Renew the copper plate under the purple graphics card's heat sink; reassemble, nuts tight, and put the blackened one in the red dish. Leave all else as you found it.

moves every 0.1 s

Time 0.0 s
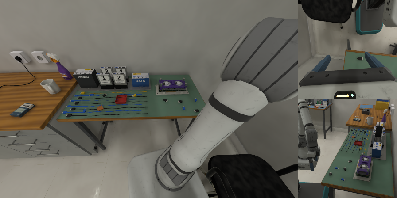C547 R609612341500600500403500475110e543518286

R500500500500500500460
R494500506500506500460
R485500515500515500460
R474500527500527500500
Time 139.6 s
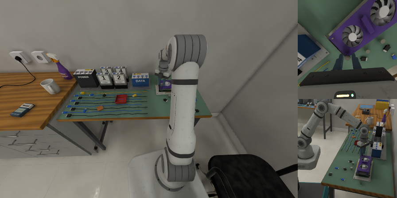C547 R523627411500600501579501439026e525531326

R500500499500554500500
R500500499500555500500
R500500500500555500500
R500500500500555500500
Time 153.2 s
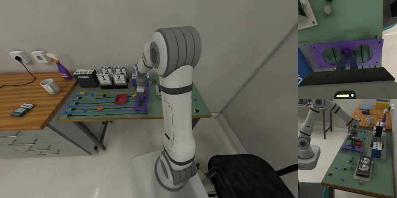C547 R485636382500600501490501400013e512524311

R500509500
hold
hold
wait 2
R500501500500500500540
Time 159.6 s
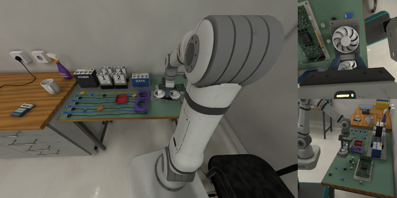C547 R528620373500600501491501400045e527517290

R496549488
R498543494
R499534498
R500522499500501500500
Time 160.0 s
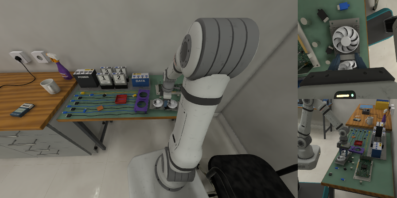C547 R526639369500600501491501400045e527519298

R500513500
R500504500
hold
hold
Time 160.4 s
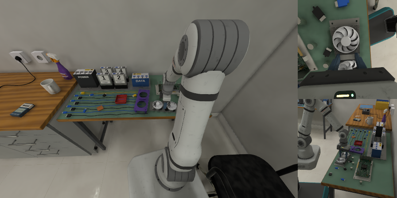C547 R526642369500600501490501400045e527520301

R500499500
hold
hold
R500500500
hold
hold
R500501500500500500514
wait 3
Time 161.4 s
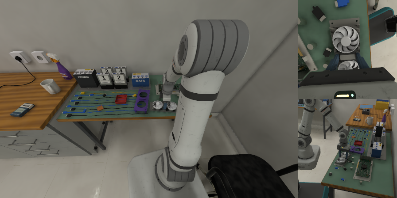C547 R526642369500600501490501400058e527520301

hold
hold
R500494500
R500483500
R502471504500499500500
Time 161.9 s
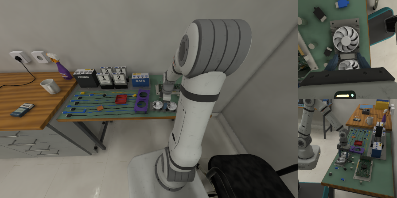C547 R526640369500600501490501400059e527519299

R505463513500498500500
R511469526500497500500
R516483539500497500500
R520495548500497500500
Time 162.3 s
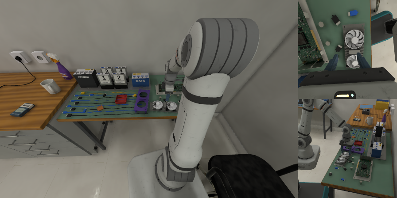C546 R530628379500600501494501400059e528519300

R521500551500497500500
R521501550
R521502550500498500500
R521504550500497499500
